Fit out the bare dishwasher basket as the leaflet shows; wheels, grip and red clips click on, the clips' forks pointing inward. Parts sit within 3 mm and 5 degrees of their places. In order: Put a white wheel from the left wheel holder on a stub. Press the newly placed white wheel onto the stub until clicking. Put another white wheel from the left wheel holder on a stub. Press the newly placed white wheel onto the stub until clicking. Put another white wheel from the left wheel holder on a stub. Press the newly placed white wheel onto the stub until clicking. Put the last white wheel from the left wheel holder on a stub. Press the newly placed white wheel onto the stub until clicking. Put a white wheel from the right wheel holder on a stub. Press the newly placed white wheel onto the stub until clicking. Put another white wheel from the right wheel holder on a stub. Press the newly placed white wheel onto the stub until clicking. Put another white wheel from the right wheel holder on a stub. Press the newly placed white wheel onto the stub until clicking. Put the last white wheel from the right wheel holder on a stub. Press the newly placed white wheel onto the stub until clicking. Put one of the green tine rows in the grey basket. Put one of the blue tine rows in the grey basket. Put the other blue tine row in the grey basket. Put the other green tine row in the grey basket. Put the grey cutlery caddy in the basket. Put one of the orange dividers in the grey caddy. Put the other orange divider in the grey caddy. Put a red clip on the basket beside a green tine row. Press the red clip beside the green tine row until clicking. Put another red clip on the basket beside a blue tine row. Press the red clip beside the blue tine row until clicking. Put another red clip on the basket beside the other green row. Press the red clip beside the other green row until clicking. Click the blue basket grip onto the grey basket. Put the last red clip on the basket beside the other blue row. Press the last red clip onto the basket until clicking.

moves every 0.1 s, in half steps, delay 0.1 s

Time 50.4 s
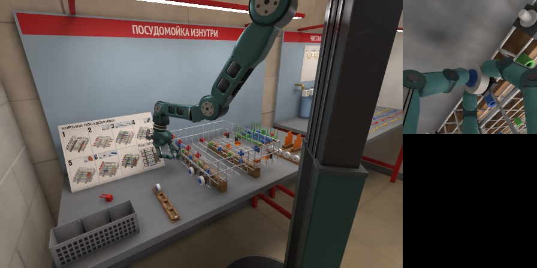C520 R464603471538590522578456545025t500490647i521512652m477513652e510532431

R498508498518500469500t500486504i498499499m503498499
R500504500511500480500t500481505i505503500m497502500
R500500500t500484503i506503500m496502500
R493500493i505503500m496502500
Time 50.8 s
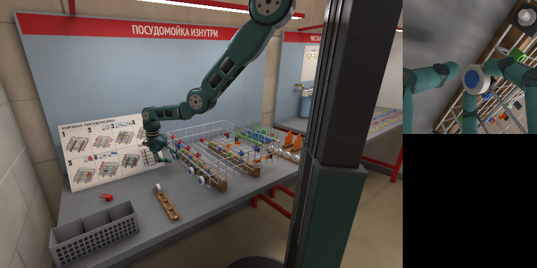C520 R464603471552581529570441540041t500472652i525514652m475515652e502527431

R484500488
R482500488i501500500m499500500
R487500492
R493502495
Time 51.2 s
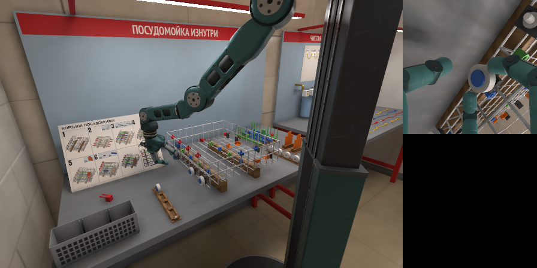C520 R461603469551581529570441540048t500468652i528516652m472516652e500525431

R498500498
hold
Rt500502500i498499500m502499500
Rt500504500i496498500m504498500
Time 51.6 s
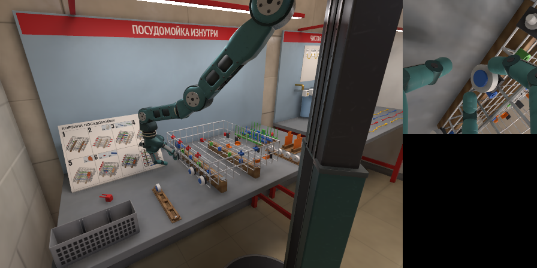C520 R461603469551581529570441540047t500469652i528516652m472516652e499525431

Rt500504500i496498500
Rt500504500i496498500m504498500
Rt500504500i496498500m504498500
Rt500504500i496498500m504498500
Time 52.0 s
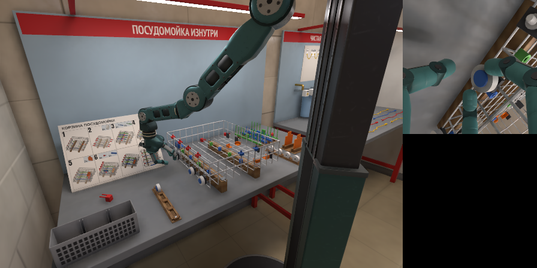C520 R461603469551581529570441540037t500474652i523513652m477513652e500525431

Rt500504500i496498500m504498500
Rt500504500i496498500m504498500
Rt500504500i500500499m499500500
Rt500504500i500500499
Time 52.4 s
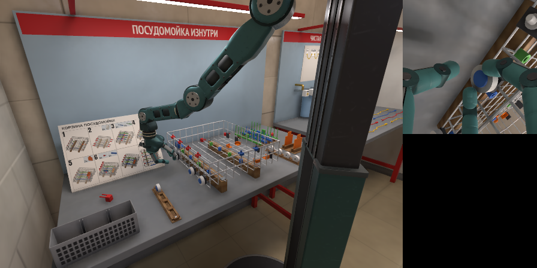C520 R461603469551581529570441540031t500479652i522512653m479512653e500525431

Rt500504500
Rt500504500
Rt500504500
Rt500504500
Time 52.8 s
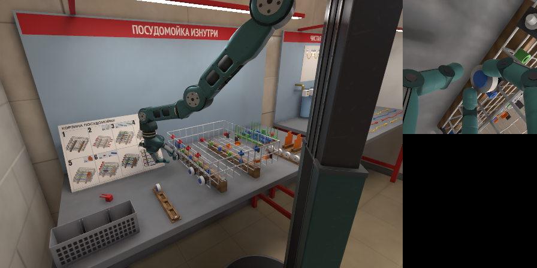C520 R461603469551581529570441540028t500484652i522513652m478513652e500525431

Rt500504500
Rt500504500
Rt500504500
Rt500504500
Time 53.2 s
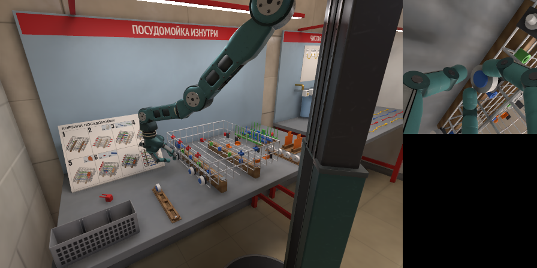C520 R461603469551581529570441540025t500489652i522513652m478513652e500525431

Rt500504500
Rt500504500
Rt500504500
Rt500501499i497499499m503498499
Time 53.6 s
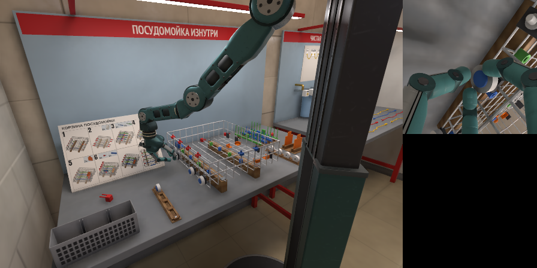C520 R461603469551581529570441540022t500493652i522513652m478513652e500525431

Rt500504497i492496497m508495497
Rt500507496i487493495m513493495
Rt500508496i485492494m514492494
R502500498500500500500t500506497m509495496
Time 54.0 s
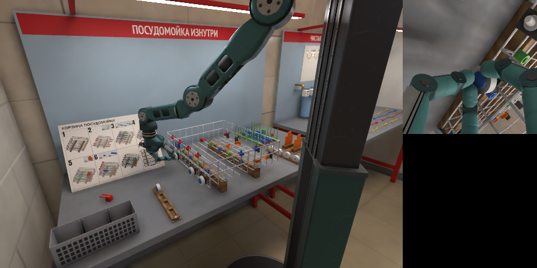C520 R461603469551581529570441540004t500500649i514508650m488507649e499524431

R502500498t500504498i492495496m506497497
Rt500499501i502501501m498501501
Rt500496504i503502504m497501504
hold
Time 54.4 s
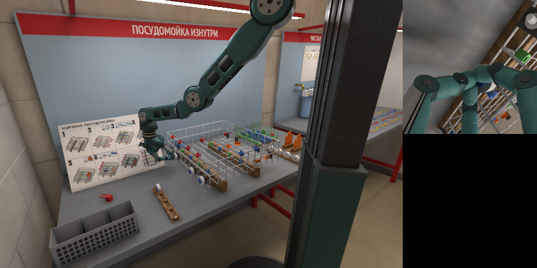C520 R461603469551581529570441540005t500498650i513508650m487507650e500525430

Ri500500503m500500503
Ri497498501m503498501
Ri496498500m504498500
Ri495497500m505497500
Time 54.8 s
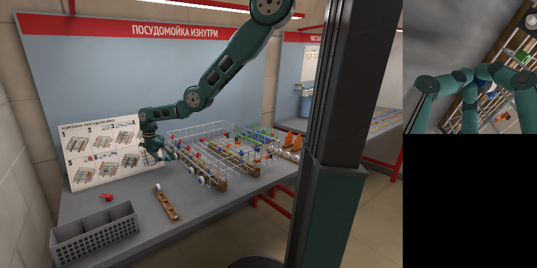C520 R461603469551581529570441540005t500496653i512507653m488507653e500525430

R502500500i495497500m505497500
R509500505i495497500m505497500
R516500510i494497499m506497499
R524500513t500502499i497498498m504498498
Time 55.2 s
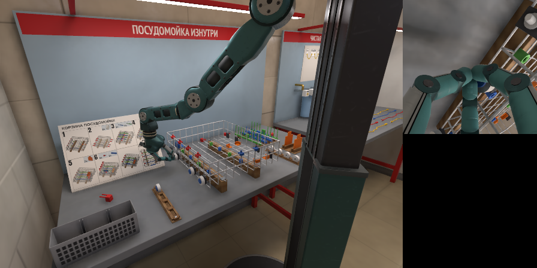C520 R461603469550581529571442541000t500494653i508505653m492505654e501526430

R535502517t500505497i494497496m506497496
R543504520i495497497m505497497
R550506525
R548508525i496498498m504498498
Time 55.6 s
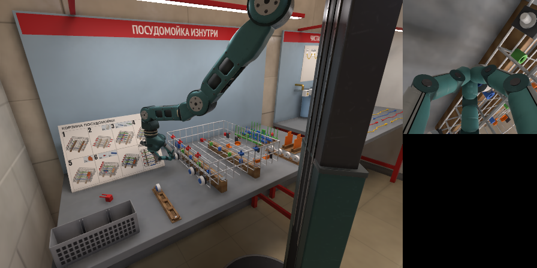C520 R462602470548582530571443541000t500494653i507504652m494504652e504528430

R544508522t500505497m503498498
R526508510
R504506499t500504498i497498499
R495500495t500499499i501501500m499501500
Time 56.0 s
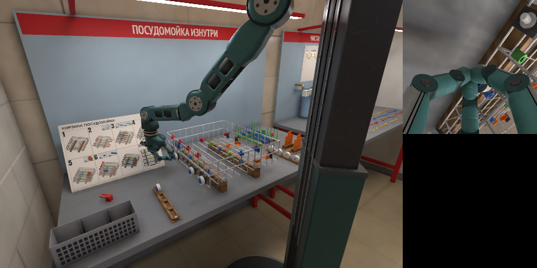C520 R462603470550581530571442540000t500494653i507504652m493504652e502526430

R491494491t500490500i508504501m492505501
R490494489t500484500i512507501m488507501
R490498489
hold
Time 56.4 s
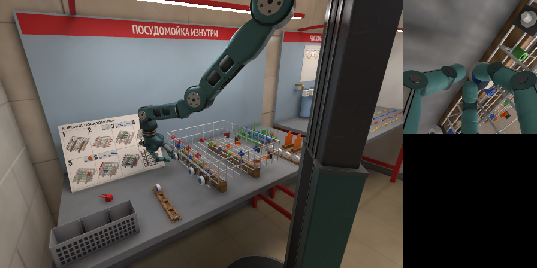C520 R460602468551581529570441540022t500480653i516510653m484509653e500525430

Rt500498500
hold
hold
R501500504
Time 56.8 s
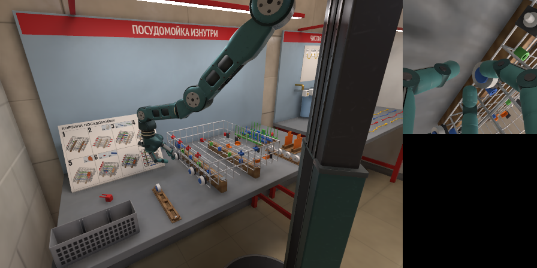C520 R460602468551581529570441540028t500478653i519511653m481511653e499525430

R501500504t500501500i499500500m501500500
hold
hold
R502478500
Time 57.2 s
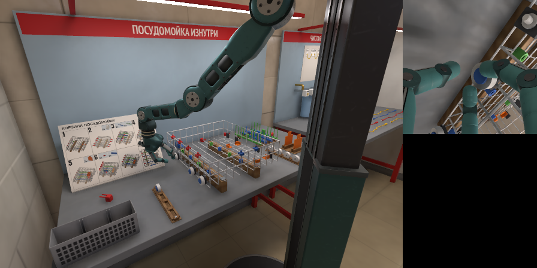C520 R460602468551581529570441540027t500479653i519511653m481511653e499525430

R500460500500500502500t500498500i502501500m498501500
R494466501498502512500t500492500i507504500m493504500
R488484500495504523500t500488500i510506500m490506500
R484500500494506529500
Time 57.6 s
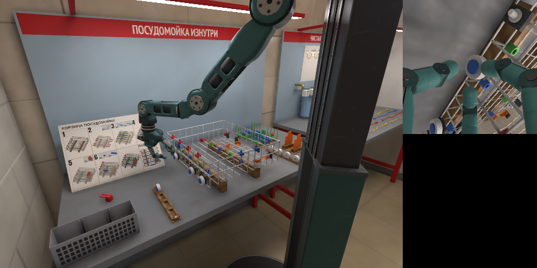C520 R459596468544586527576448540039t500472653i524514653m476514653e505529429

R480512503495506533500t500495500
R480522503495504535500
R480530503497504533500
R482536503497506533500
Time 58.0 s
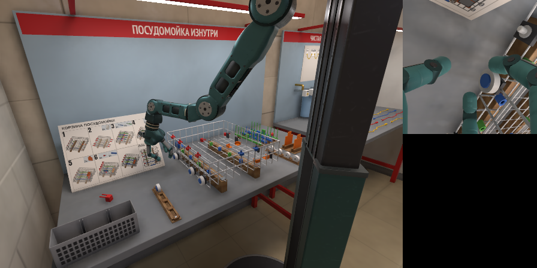C520 R454600469523595523587470539050t500467653i529517653m471517653e512534428

R482540503495506535500
R484542502495506535500
R484542502495504533500
R488538502496504529500
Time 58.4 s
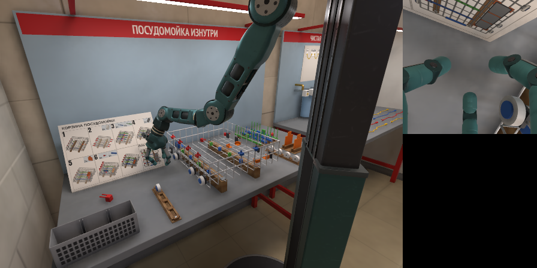C520 R450609469500598519593493536050t500467653i529517653m471517653e519537427

R490530501497504523500
R496518499500504512500
hold
R500500500500500502500
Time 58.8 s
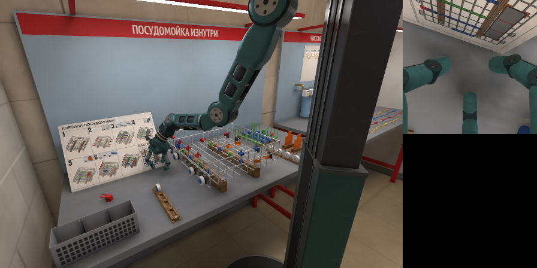C520 R448613469490598518594503533050t500467653i529517653m471517653e521539427

hold
hold
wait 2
R500500498
R499500496
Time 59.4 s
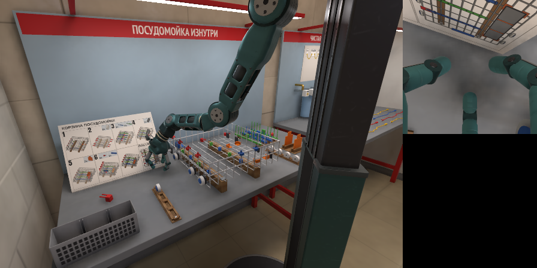C520 R448613469490598518594504533050t500467653i529517653m471517653e521539427

hold
hold
hold
R495500507
R490500516
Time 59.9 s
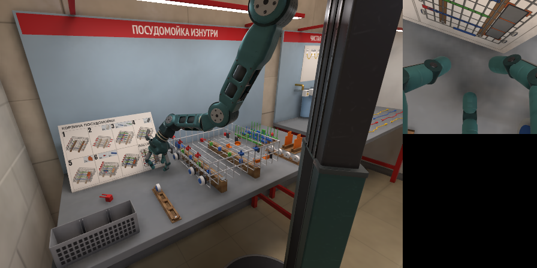C520 R448613469490598518594504534050t500467653i529517653m471517653e521539427

R489498520
R491498520
R490500518
R490500518
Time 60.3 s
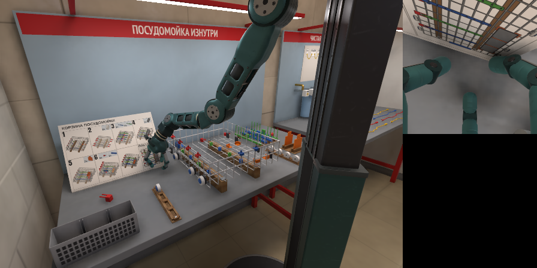C520 R446613473490598518594504533050t500467653i528516653m471517653e518536430

R490500518
R490500518
R492500511i501501500
hold
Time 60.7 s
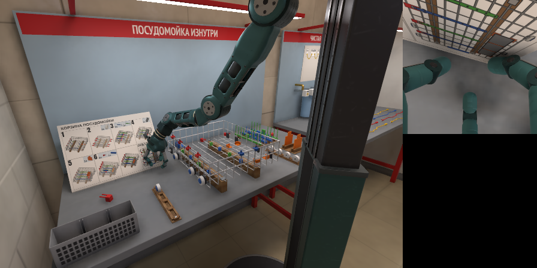C520 R444613476490598518594504533049t500467653i528516653m471517653e514533433

Ri502501500
hold
R502498498t500501500i500500499m501500500
R508488485500496500500i499499500
R514478474500492498500
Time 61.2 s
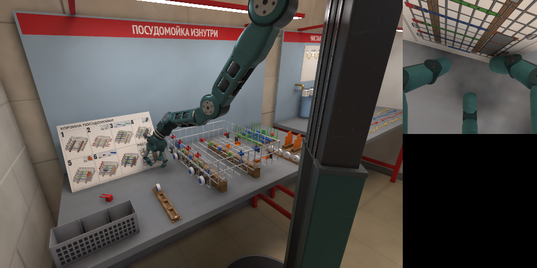C520 R444612476490598518594504534050t500467653i529517652m471517653e516534432

R516478471502482498500
R511482476502470498500
R507488479501462496500
R505488481501460496500
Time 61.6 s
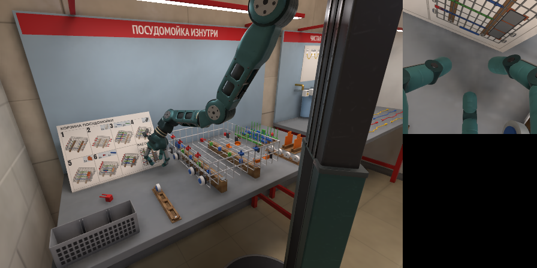C520 R447608470488598518587502549048t500468653i528516652m472516653e519537429

R503490481501462496500
R504492483501462496500
R504492483501462496500
R504494483501462496500
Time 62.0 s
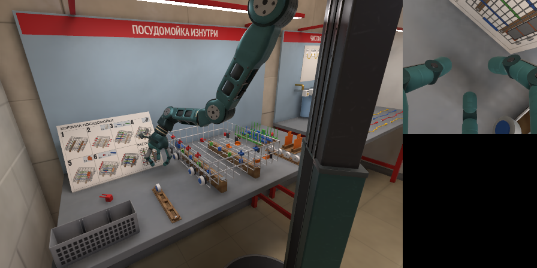C520 R447606467486598516570498571048t500468653i528516652m472516653e518536430

R504496483499462496500
R502496484500462498500
R502496486502462498500
R502496486501460496500
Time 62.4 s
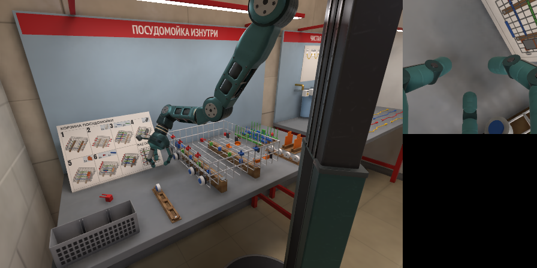C520 R448605463484598512548497588048t500468653i528516652m472516653e516535432

R502496486501462496500
R502496486501462496500
R502498486501462496500
R500496488502462498500
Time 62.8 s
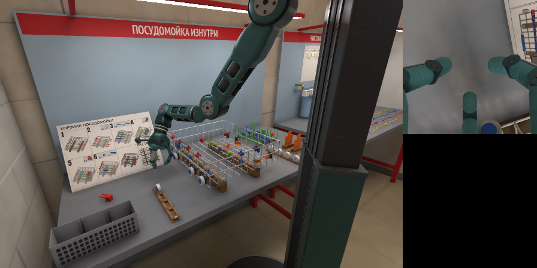C520 R448605460484598509521494598048t500468653i528516652m472516653e512532433

R502496488500462498500
R502496488499462496500
R502496488501462496500
R502498488501462496500
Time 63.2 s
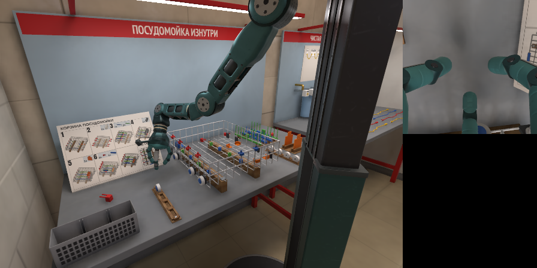C520 R449604457484599505493494600048t500468653i528516652m472516653e508529435

R500498488499462496500
R500498488500462498500
R500496488502462498500
R502496488501462496500
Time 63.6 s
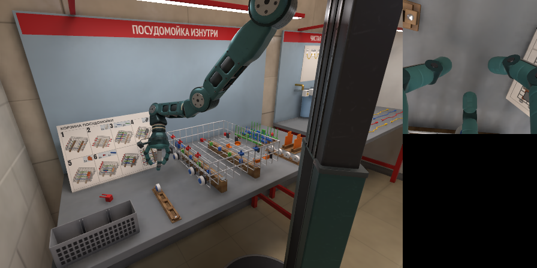C520 R449604454485599501465493594048t500468653i528516652m472516653e504526435

R503496490501462496500
R502498488499462496500
R500496488499462496500
R501496490499460496500
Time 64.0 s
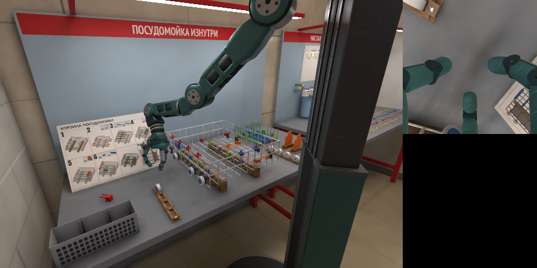C520 R449603452488599498441494580048t500468653i528516652m472516653e499522435

R501496490502460498500
R500496488502462498500
R502496488499462496500
R502494488499462496500
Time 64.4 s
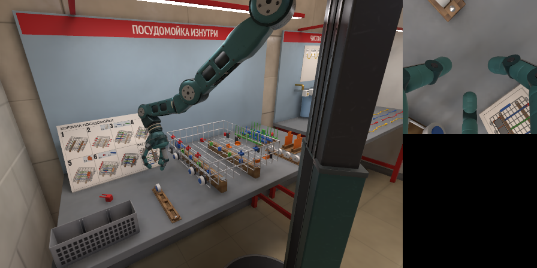C520 R450602449490599495420495560048t500468653i528516652m472516653e494518434

R501494490499462496500
R500494488499462496500
R500492488499462496500
R502494488501462496500
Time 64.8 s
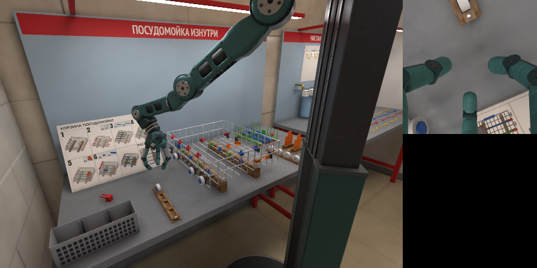C520 R450601447495600492407498535048t500468653i528516652m472516653e490515432

R501494490501462496500
R500494488499462496500
R500494488499462496500
R500494488499462494500
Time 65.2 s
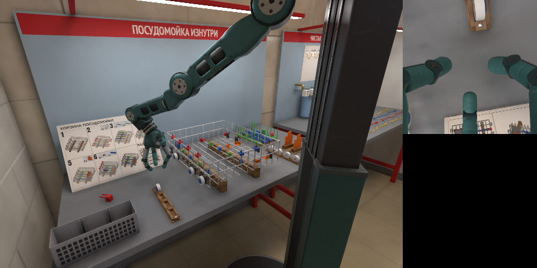C520 R450599444500600491400501508048t500468653i528516652m472516653e488514428

R500492488499462494500
R498492488499462494500
R500494488499462494500
R496490488499462496500
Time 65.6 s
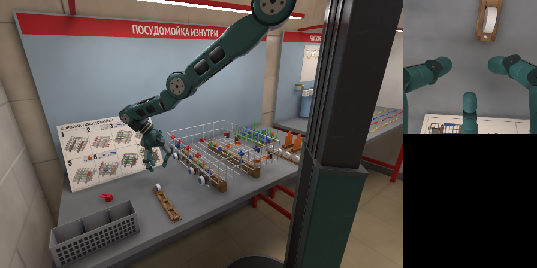C520 R450598442507599492402505480048t500468653i528516652m472516653e485512425

R500492488499462494500
R498492488499462494500
R496492488499462494500
R496492486499462494500
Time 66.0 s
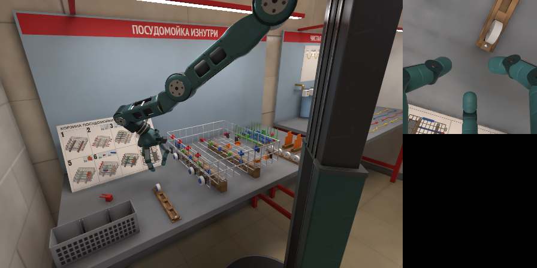C520 R450596440513599493412508454048t500468653i528516652m472516653e486514420

R498490486499462492500
R498488486499462492500
R498488486499462494500
R500488484499462494500
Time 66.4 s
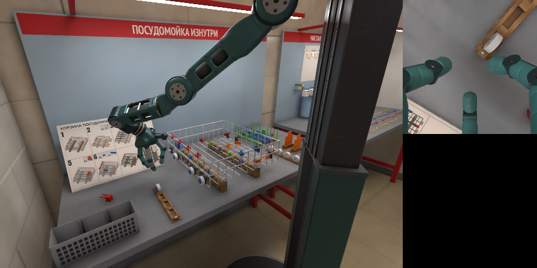C520 R450594437520598497429512431048t500468653i528516652m472516653e487518415

R502486484499462492500
R502484484501462492500
R502482484501462492500
R503480481499462492500
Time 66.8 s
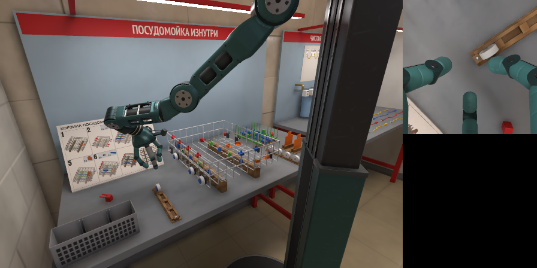C520 R450591434525597503451515414048t500468653i528516652m472516653e491522410

R505480481499462492500
R507478481499462492500
R507478479499464492500
R507478479499464494500
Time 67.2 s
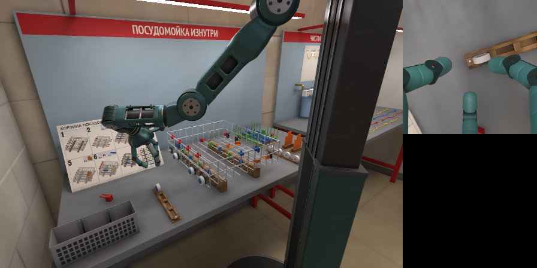C520 R451586430529595510478517404048t500468653i528516652m472516653e497528405

R508480483501466494500
R506482485501472494500
R503490492
R502498498500496498500
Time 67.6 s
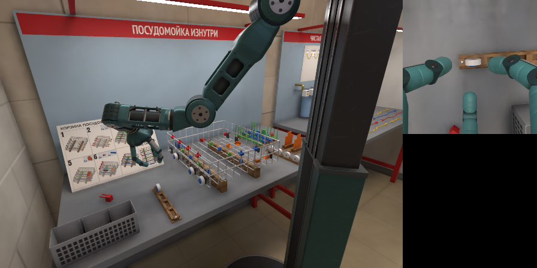C520 R452582426530594517500517402048t500468653i528516652m472516653e501531402

hold
hold
hold
B506500500
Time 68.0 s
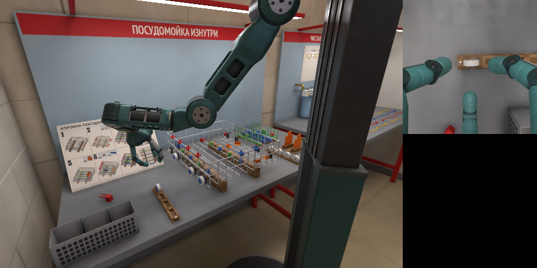C520 R453582426530594517501517401048t500468653i528516652m472516653e501531402

B514500500
B517500500
hold
B496500504
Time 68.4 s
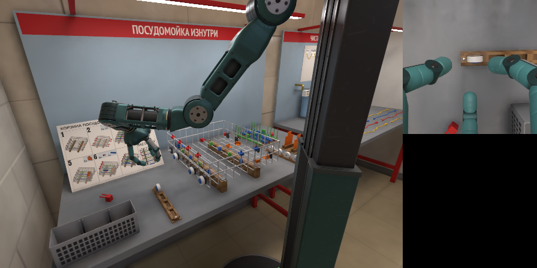C520 R448582428530594517501517401048t500468653i528516652m472516653e496531403

B487500508
B487500508
hold
R498500500
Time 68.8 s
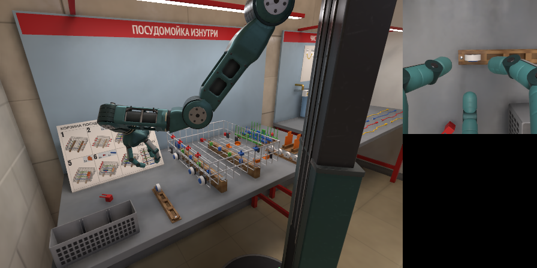C520 R452581424530594517502517402048t500468653i528516652m472516653e500531401

hold
hold
hold
hold
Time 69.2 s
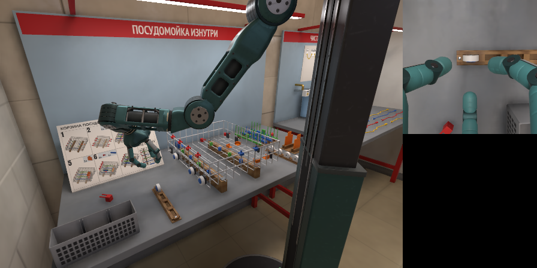C520 R450583425530594517502517401048t500468653i528516652m472516653e500531401

hold
hold
hold
hold
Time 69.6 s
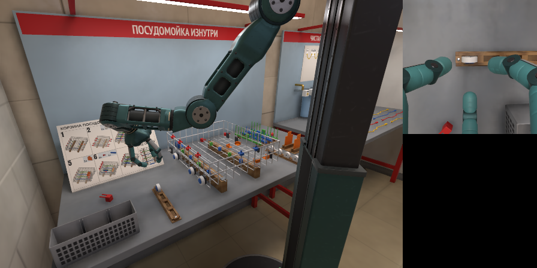C520 R451582425530594517502517402048t500468653i528516652m472516653e500531401

hold
R502506500e500508500
R504520499e500522500
R502538500e500536500
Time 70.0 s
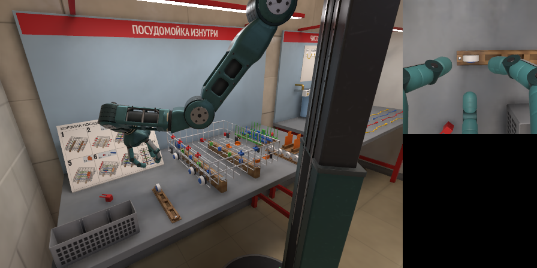C520 R451583425530594517502517402048t500468653i528516652m472516653e500533401

R498552500e500542500
R498554500e500544500
R500548500e500544500
R502542500e500542500
